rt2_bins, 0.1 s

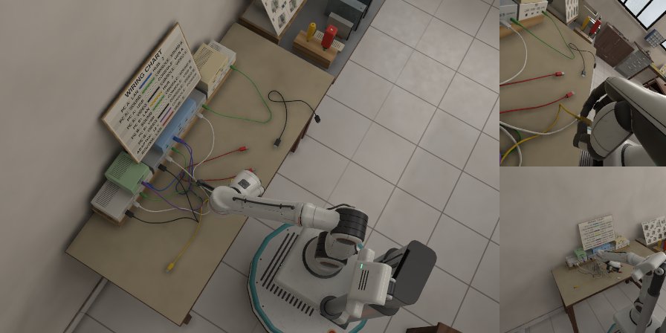R 461 -8 90, -2 2 -100, -15 -99 -2, 0, tips 24 52 154, 27 81 156, 9 64 89, -14 61 80, -31 59 72. Base. Camera 233 501 1973, 13 -31 -94, -85 -52 6

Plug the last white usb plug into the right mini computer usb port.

0 128 117 127 128 127 143 255 128 128 128 128 128 128 128 128 128 128 128 128 128 128 128 128 128 128
